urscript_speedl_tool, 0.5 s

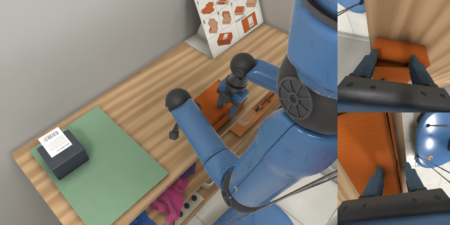R 200 800 665, -7 100 6, 71 9 -70, 46. L 88 817 613, 31 90 32, -72 0 70, 69. Base. Camera 890, -1 78 63, 100 1 0

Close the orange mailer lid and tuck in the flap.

speedl(in_tool([0.000, 0.003, 0.026, -0.11, -0.01, 0.01]), a=5) # right
rq_move(132) # right
speedl(in_tool([0.000, 0.000, 0.000, 0.00, 0.00, 0.00]), a=5) # left
rq_move(66) # left
set_base([0.000, 0.000, 0.000])
